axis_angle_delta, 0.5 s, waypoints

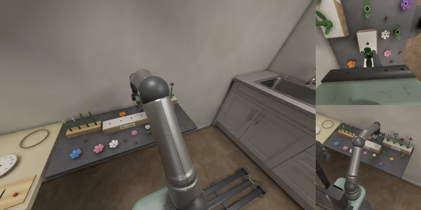R 624 35 157, 0 0 -100, -100 0 0, 23. Base. Camera 13 120 666, 73 -27 -63, -35 -94 0

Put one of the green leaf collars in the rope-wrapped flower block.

position: 0.4 -0.4 -4.9; rotation: -0.06 0.01 1.00 2.8; gripper: 1.7
base: 0.0 0.1 0.0
